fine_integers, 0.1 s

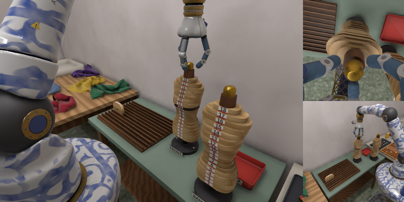R 559 16 1117, 0 1 -100, -35 -94 -1, 43, tips 0 -29 146, 25 15 146, -26 15 147. Base. Camera 59 -337 1275, 60 67 -44, 73 -68 -4
55886,1572,111697,-30776,5593,91,4277,0,-2894,14609,2535,1480,14640,-2572,1518,14704,0,0,0

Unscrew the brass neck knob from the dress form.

55862,1524,111770,-28480,13015,99,4147,0,-2698,14608,2348,1340,14644,-2315,1368,14656,5,1,2
